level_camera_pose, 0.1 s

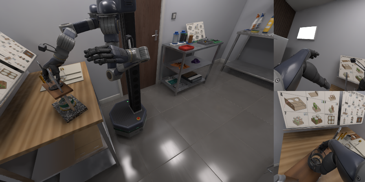R -503 309 513, -8 91 -40, -97 2 23, 51, tips 16 13 125, 23 79 126, 7 79 125, -10 43 56, -22 42 51. L -188 165 441, -95 26 -17, 6 68 73, 96, tips 15 12 123, 21 -106 124, 4 -106 125, -13 -107 122, -28 -104 102. Base. Camera 1385, -3 62 78, 100 5 0
R374577378492591460403502523051t500500500i500500500m500500500r500500500l500500500 L453541360405526483506568573096t500500500i500500500m500500500r500500500l500500500 B500500500

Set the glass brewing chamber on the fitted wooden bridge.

R374577378492591460403502523037t501512499i499495500m500495499l501500500
